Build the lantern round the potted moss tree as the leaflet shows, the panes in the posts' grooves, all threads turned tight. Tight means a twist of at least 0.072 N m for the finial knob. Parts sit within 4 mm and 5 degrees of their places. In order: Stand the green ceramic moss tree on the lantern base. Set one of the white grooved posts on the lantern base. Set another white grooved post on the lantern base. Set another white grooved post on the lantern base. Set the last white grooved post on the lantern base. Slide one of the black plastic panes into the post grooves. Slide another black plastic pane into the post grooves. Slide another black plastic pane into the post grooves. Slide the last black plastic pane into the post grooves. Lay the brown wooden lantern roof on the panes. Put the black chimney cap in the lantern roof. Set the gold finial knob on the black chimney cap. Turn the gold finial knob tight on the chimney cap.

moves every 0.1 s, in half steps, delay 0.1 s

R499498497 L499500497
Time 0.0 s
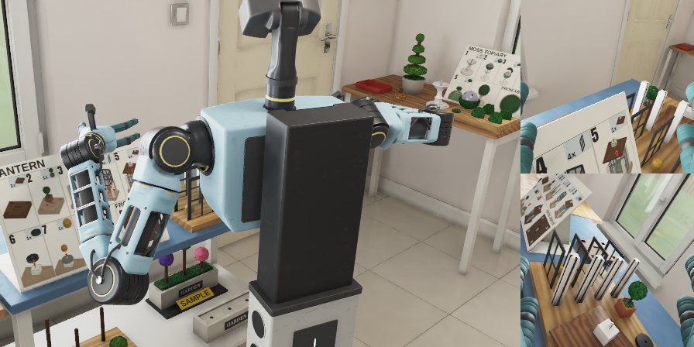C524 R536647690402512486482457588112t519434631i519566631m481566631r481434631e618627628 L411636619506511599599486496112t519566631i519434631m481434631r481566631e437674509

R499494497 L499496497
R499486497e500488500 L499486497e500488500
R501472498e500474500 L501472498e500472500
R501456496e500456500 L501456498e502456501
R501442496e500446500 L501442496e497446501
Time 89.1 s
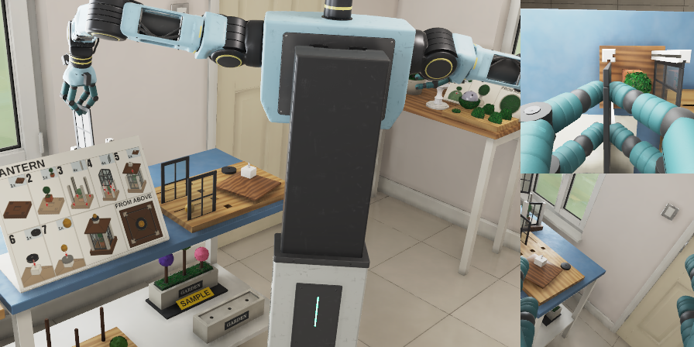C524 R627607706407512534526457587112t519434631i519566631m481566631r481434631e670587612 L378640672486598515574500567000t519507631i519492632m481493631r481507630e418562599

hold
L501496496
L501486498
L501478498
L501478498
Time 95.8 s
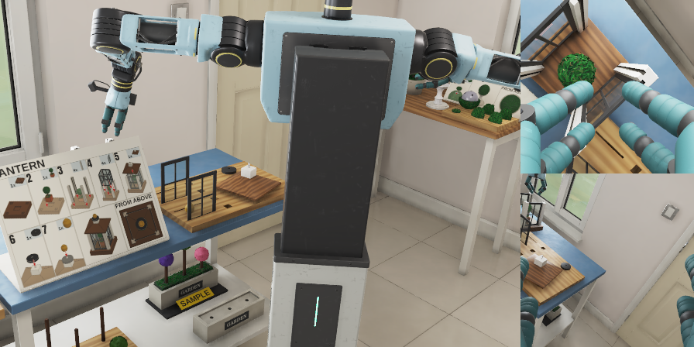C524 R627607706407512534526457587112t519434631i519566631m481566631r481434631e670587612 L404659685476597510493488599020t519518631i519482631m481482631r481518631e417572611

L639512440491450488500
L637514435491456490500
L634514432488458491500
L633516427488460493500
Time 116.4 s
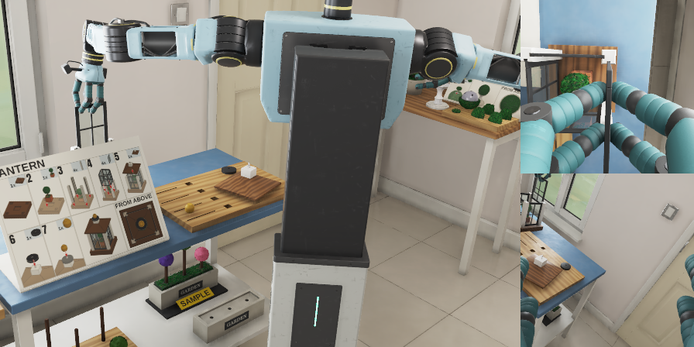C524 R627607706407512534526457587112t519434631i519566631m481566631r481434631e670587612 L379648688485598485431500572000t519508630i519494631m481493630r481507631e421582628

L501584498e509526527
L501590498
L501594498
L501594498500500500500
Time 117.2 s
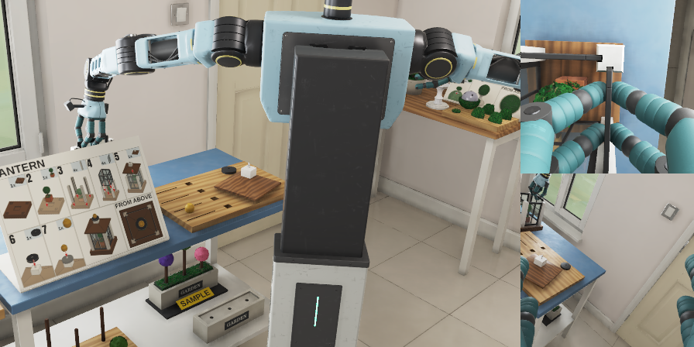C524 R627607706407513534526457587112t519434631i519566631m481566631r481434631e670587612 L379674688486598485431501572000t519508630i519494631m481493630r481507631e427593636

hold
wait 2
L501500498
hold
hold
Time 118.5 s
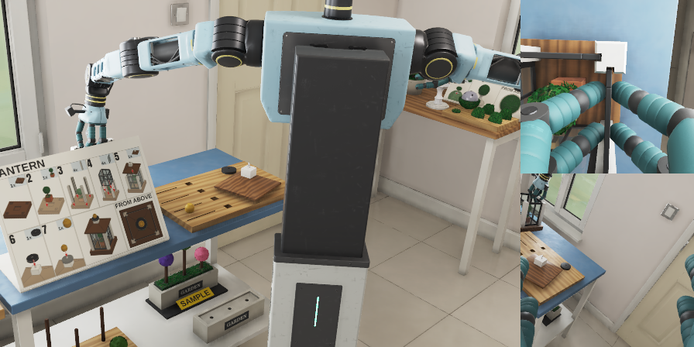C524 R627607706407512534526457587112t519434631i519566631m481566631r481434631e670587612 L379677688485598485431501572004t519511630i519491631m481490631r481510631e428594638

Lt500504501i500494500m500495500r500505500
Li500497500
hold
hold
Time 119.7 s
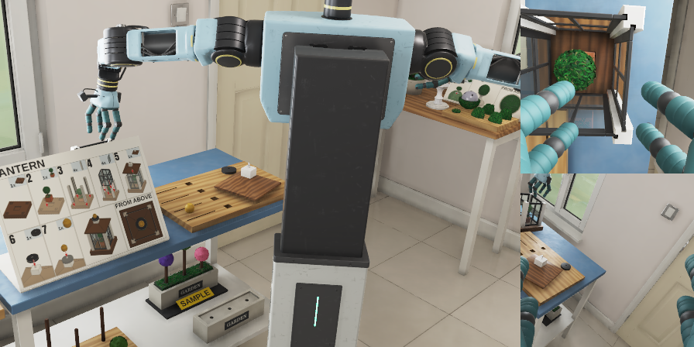C524 R627607706407512534526457587112t519434631i519566631m481566631r481434631e670587612 L394663691485599496429492570049t519533631i519468631m481468631r481533631e419581622

L650500514535496498500
L650506514535496498500
L648508516534496495500
L648512516532496495500
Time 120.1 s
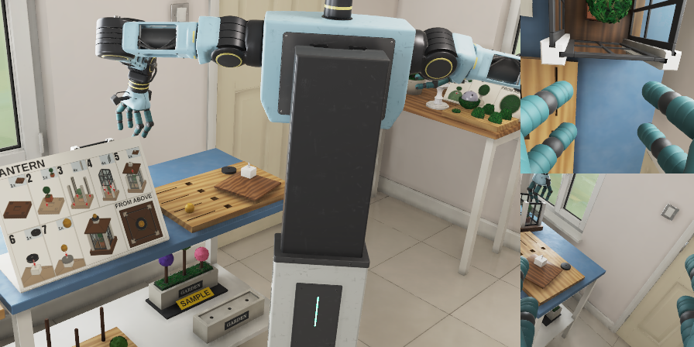C524 R627607706407512534526457587112t519434631i519566631m481566631r481434631e670587612 L418663694483598514427478565050t519533631i519467631m481467631r481533631e418578617

L648514516529496491500
L648516516523496489500
L647518518516496485500
L642520518511496483500
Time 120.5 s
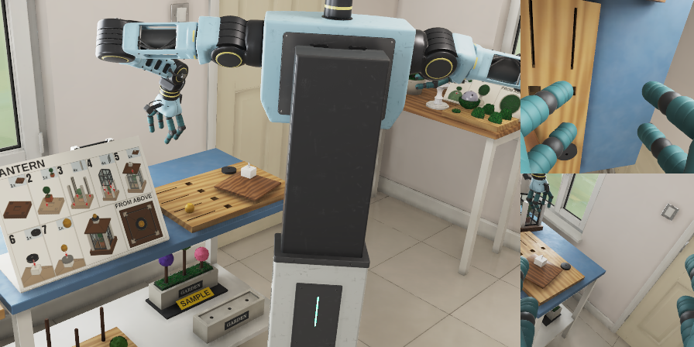C524 R627607706407512534526457587112t519434631i519566631m481566631r481434631e670587612 L441665697486595528425472559050t519533631i519467631m481467631r481533631e419582620

L640522519504496478500e522550555
L640524519500496477500
L639526521497496473500
L640530519495496473500
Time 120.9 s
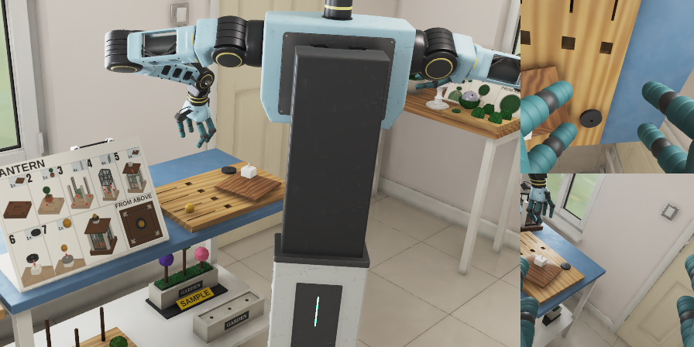C524 R627607706407512534526457587112t519434631i519566631m481566631r481434631e670587612 L464669701496595530420479557050t519533631i519467631m481467631r481533631e423590629

L636534518493496472500
L634538517495496473500
L629548515498496476500
L619556514501496479500
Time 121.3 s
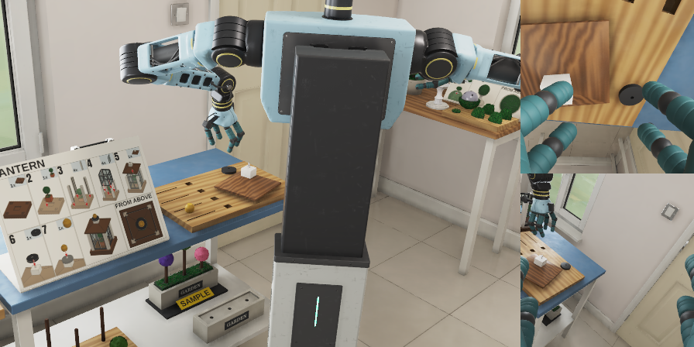C524 R627607706407512534526457587112t519434631i519566631m481566631r481434631e670587612 L487675704510596527417493555050t519533631i519467631m481467631r481533631e431601638

L586560510504498484500
L554556505504498489500
L523540500
hold
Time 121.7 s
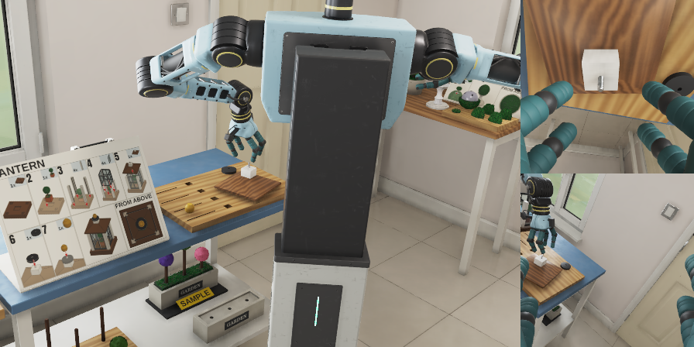C524 R627607706407512534526457587112t519434631i519566631m481566631r481434631e670587612 L501684706517594528416500554050t519533631i519467631m481467631r481533631e437608642

hold
hold
hold
hold
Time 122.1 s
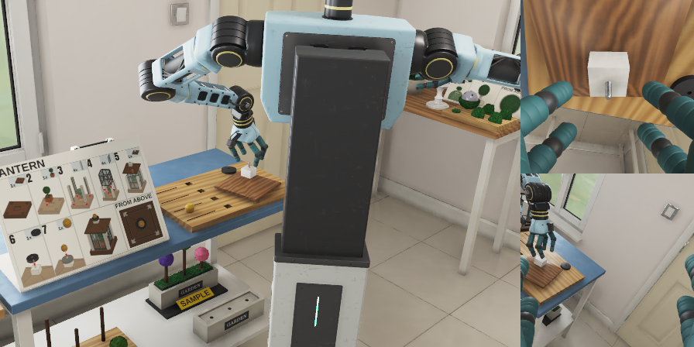C524 R627607706407512534526457587112t519434631i519566631m481566631r481434631e670587612 L501686706518594529416500554050t519533631i519467631m481467631r481533631e438609642

hold
hold
L496498499
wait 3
L497522497e506502507
L497544497
L498560495
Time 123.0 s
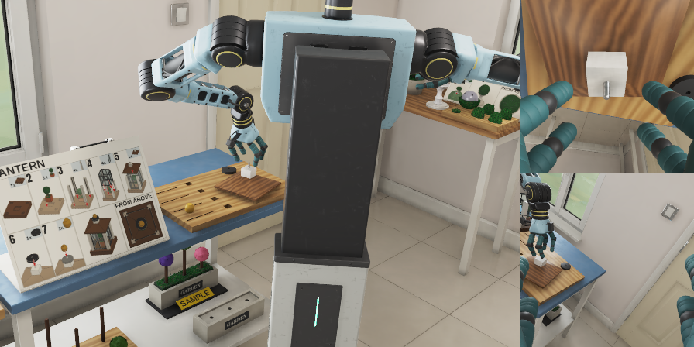C524 R627607706407512534526457587112t519434631i519566631m481566631r481434631e670587612 L501687706518594529416500554050t519533631i519467631m481467631r481533631e438609642

L499560497
L499542496
hold
L499508497
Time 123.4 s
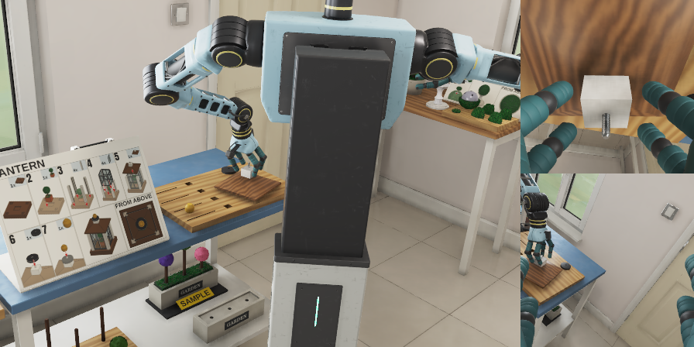C524 R627607706407512534526457587112t519434631i519566631m481566631r481434631e670587612 L501696706518594528416500554050t519533631i519467631m481467631r481533631e441612642

L499502497t500495500i500505500m500505500r500495500
hold
Lt500495500i500505500m500505500r500495500
Lt500495500i500505500m500505500r500495500
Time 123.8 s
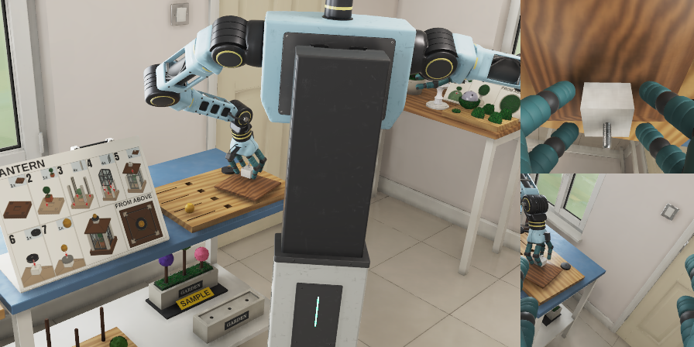C524 R627607706407512534526457587112t519434631i519566631m481566631r481434631e670587612 L501696706518594529416500554042t519529631i519470631m481471631r481530631e441612642

Lt500495500i500505500m500505500r500495500
Lt500495500i500505500m500505500r500495500
Lt500495500i500505500m500505500r500495500
Lt499500500i500501500m500499500r500498500
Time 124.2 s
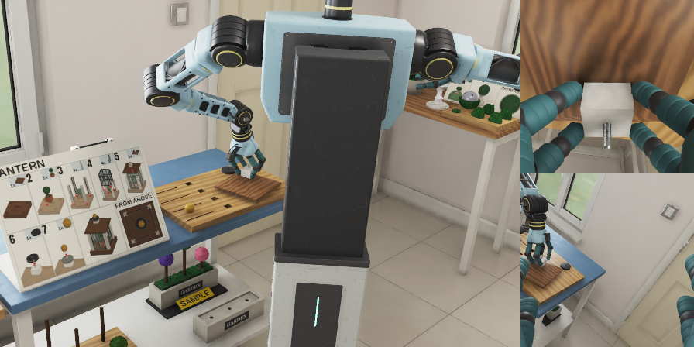C524 R627607706407512534526457587112t519434631i519566631m481566631r481434631e670587612 L501696706518594529416500554031t519524631i519476631m481476631r481524631e441612642

Lt500492498i500512497m500512497r500488497
Lt500484494i500524491m500524491r500476491
L498494499t500478491i500533485m500533485r500468485
L496474499500502500500
L492446497
L475416493500504500500r500470486
L454396485500506500500
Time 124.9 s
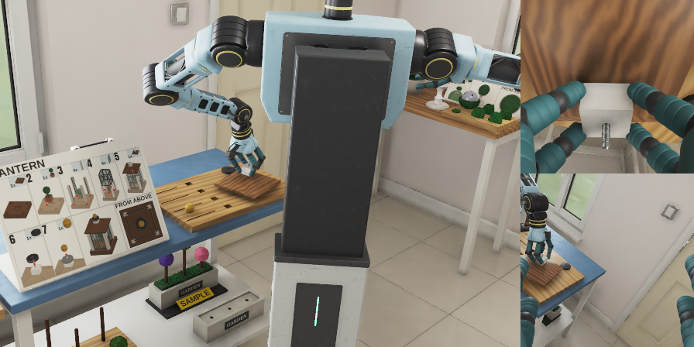C524 R627607706407512534526457587112t519434631i519566631m481566631r481434631e670587612 L500692706518594529416500554029t519522630i519476631m481476631r481522631e438609641

L430388481500506500500
L415388477500508500500
L403396475500508500500
L397400473500508500500
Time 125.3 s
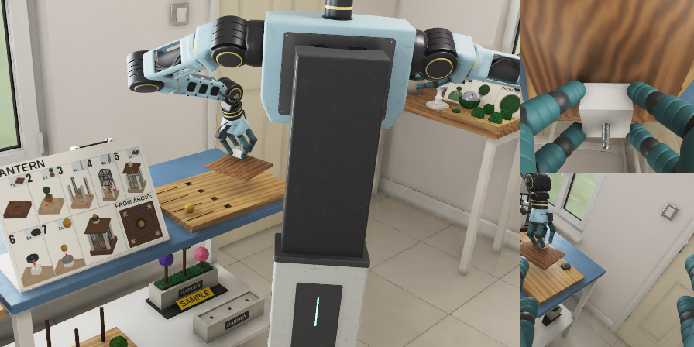C524 R627607706407512534526457587112t519434631i519566631m481566631r481434631e670587612 L490675703519594528418499557029t519522630i519476631m481476631r481522631e427597634

L391406473500508500500
L387410471
L385414471500506500500
L383418470500506500500
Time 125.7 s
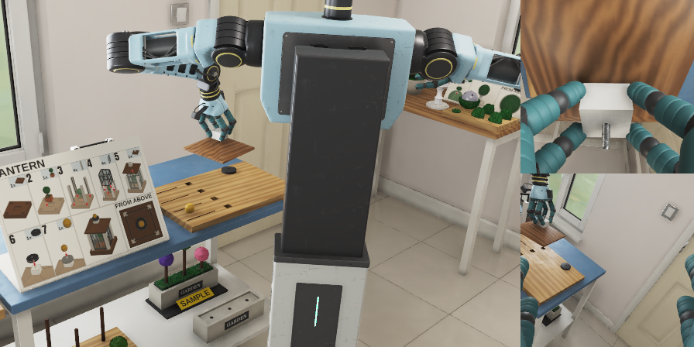C524 R627607706407512534526457587112t519434631i519566631m481566631r481434631e670587612 L472660699520594528420499560029t519522630i519476631m481476631r481522631e419583622

L381422469500508500500
L377424470500508500500
L375426469500508500500
L375428469500508500500e501450434
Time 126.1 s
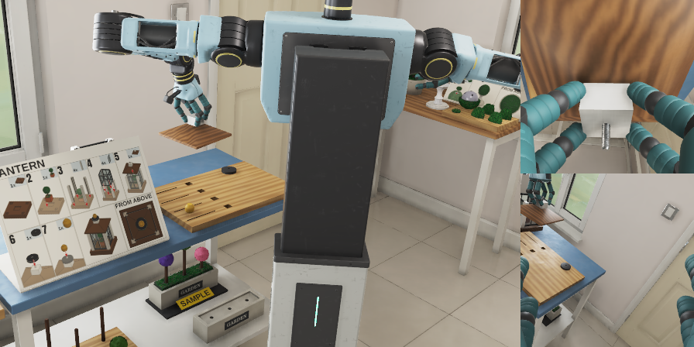C524 R627607706407512534526457587112t519434631i519566631m481566631r481434631e670587612 L453648694521594527423499563029t519522630i519476631m481476631r481522631e417570610

L373432469e504460442
L371434468500506500500
L369440467500506500500
L369444467500508500500
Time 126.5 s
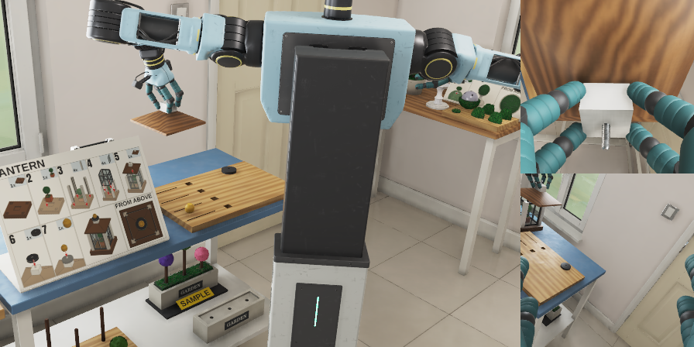C524 R627607706407512534526457587112t519434631i519566631m481566631r481434631e670587612 L433638690522594526425499566029t519522630i519476631m481476631r481522631e418564601

L367450466500508500500
L366456466500506500500
L364470463500506500500
L366486464500506500500
